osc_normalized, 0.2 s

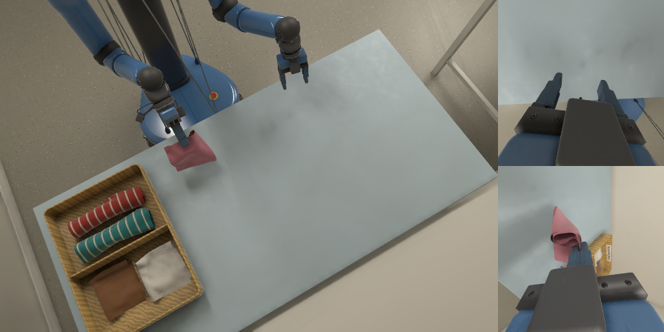R 574 -108 174, 79 0 -61, 61 0 79, 4. L 528 341 105, 31 0 -95, -24 -97 -8, 70. Base. Camera 1102 -102 1318, -29 11 -95, 48 88 -4

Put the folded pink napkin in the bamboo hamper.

[0.000, 0.000, 0.000, 0.000, 0.000, 0.000, 0.89, 0.000, 0.000, 0.000, 0.000, 0.000, 0.000, -0.49, 0.176, 0.000, 0.000]
